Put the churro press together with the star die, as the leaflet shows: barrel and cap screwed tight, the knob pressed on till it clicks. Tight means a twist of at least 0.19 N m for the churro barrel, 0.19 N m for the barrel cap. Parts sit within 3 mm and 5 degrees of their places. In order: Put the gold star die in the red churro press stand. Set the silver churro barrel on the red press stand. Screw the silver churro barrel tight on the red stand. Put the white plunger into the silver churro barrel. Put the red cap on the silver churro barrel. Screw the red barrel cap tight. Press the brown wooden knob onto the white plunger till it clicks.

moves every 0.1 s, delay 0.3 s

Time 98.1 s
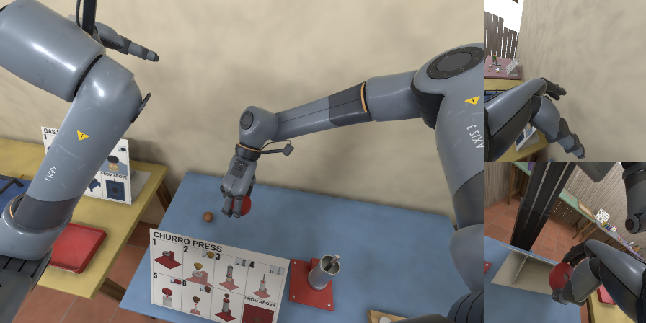C547 R499628333500600499449499414052t517512624i527580625m506581625r486543556e573537319 L445539363533551580589513455096t517513622i529394623m506393625r482393621e407590281

B500500430
B500500435
B500500441
Rt502530494m500485497 B500500447
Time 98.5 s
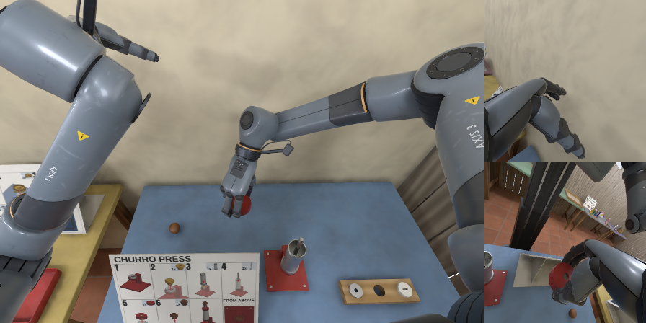C547 R499628333500600500449499414052t517512624i527580625m506581625r486543556e572537319 L445539363533551580589513455096t517513622i529394623m506393625r482393621e407590281

B500500453
L498500499 B500500459
B500500466
B500500473
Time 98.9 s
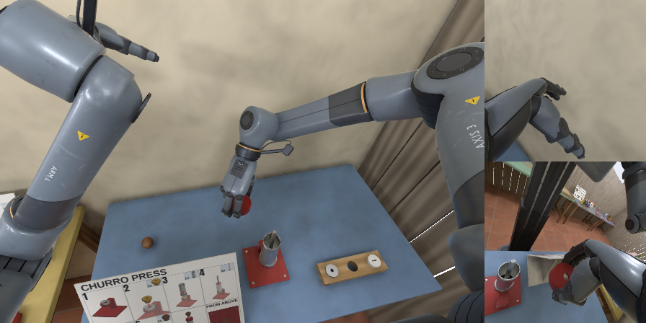C547 R499628333499600500449499414052t516512624i527580625m506581625r486543556e572537319 L445539363533551580589513455096t517513622i529394623m506393625r482393621e407590281

R498500500 B500500481
L498500499 B500500488
hold
hold
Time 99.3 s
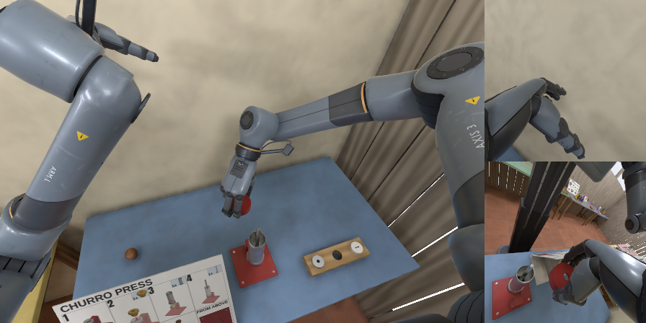C547 R498628333499600500449499414052t516512624i527580625m506581625r486543556e572537319 L445539363533551580589513455096t517513622i529394623m506393625r482393621e406590281

R499499499
hold
hold
hold
